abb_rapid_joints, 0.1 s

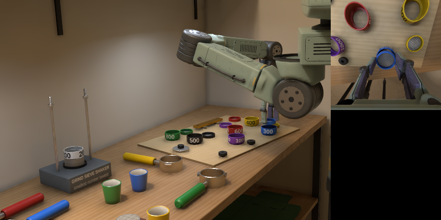R joints 20 110 91 115 72 81 -102, 311 -431 74, 0 0 -100, -52 -85 0, 49. Torso joints 607. Base. Camera 278 1260 509, 24 -94 -23, -97 -23 -5
MoveAbsJ [20.2,109.9,91.1,115.1,72.4,81.0,-102.3], vmax, fine, tool0;
g_MoveTo 49.0;
Set_torso [607.3];
Set_base [0.0,0.0,0.0];

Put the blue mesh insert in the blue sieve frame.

MoveAbsJ [20.3,109.4,91.9,115.3,73.1,80.5,-102.5], vmax, fine, tool0;
g_MoveTo 40.4;
Set_base [-0.2,-0.1,0.0];
